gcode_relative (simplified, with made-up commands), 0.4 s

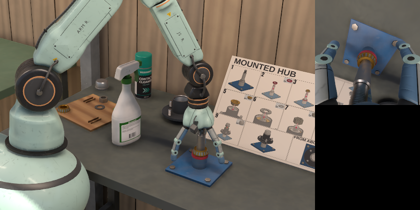R 292 -323 56, -2 -11 -99, 16 98 -11, 142, tips 0 -80 147, 70 41 147, -69 40 147. Base. Camera -923 -937 856, 76 48 -43, 54 -84 2

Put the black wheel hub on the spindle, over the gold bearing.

G91 G1 X0.0 Y0.0 Z17.9 A0.0 B0.0 C0.0 S138.9
M100 (thumb) 0.0 7.5 0.0
M100 (index) -6.8 -4.0 0.1
M100 (middle) 6.1 -3.6 -0.3
